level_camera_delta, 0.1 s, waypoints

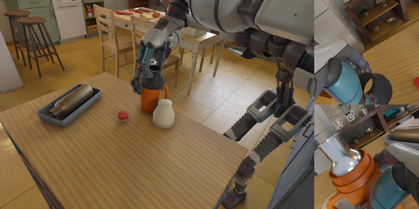R -4 467 754, 26 50 -83, -95 0 -30, 84, tips 22 7 153, 29 110 155, 6 113 154. L 4 294 602, 0 100 1, 60 -1 80, 44, tips 21 -25 153, 34 -89 154, 9 -91 154. Base. Camera 581, 3 60 80, 100 -5 0

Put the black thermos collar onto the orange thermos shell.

R500500501500500500485t503539495i500474499m500484499 L501468544499465500485t503464490i498518495m499518495 B500500500
